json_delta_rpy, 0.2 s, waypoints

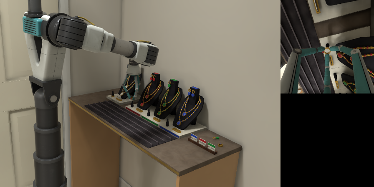R 595 62 76, -1 0 -100, 64 -77 -1, 17, tips 0 -15 199, 13 8 199, -13 7 199. Base. Camera -651 -1277 722, 66 68 -32, 72 -69 4

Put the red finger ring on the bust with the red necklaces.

{"arm": {"position": {"x": 1.2, "y": 1.7, "z": -8.6}, "rotation": {"roll": 0.0, "pitch": -0.3, "yaw": -0.3}, "grip": 0.01, "thumb": {"thumb_x": 0.0, "thumb_y": 5.9, "thumb_z": -1.6}, "index": {"index_x": -8.0, "index_y": -4.7, "index_z": -2.6}, "middle": {"middle_x": 8.0, "middle_y": -4.7, "middle_z": -2.6}}, "base": {"forward": 0.0, "left": -0.1, "turn_left": 0.0}}
